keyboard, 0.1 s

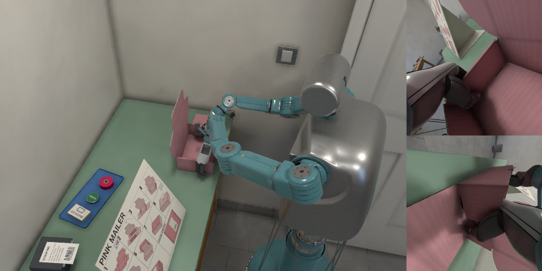R -12 1245 1344, -72 66 21, -17 13 -98, 0, tips 15 38 123, 21 50 125, 4 49 124. L 14 1246 1114, 1 100 2, 38 -2 92, 3, tips 16 -38 122, 21 -57 124, 4 -54 123. Base. Camera 2085, 1 68 73, 100 -1 0

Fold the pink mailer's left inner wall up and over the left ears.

L> a1 f1 s2 i1 x3 thumb 0 -1 -1
